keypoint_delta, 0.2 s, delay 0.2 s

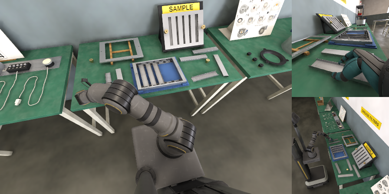R -244 588 448, -19 64 74, 97 0 25, 19, tips 13 17 104, 13 61 105, 6 36 60. Base. Camera 601, 0 86 50, 100 0 0

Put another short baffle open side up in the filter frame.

R518447505514500503485500496t501511498i501488497m500500496
